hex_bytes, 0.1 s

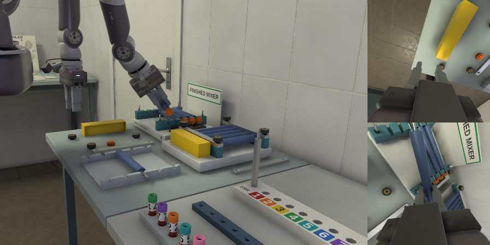R -61 222 1077, 49 79 36, 80 -58 18, 21. L -360 245 1104, 0 100 -1, 66 0 -75, 36. Base. Camera 339, 1 25 97, 100 -3 0

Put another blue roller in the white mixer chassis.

88582689D7C57D072DFFF8008008008008008009DD800800800
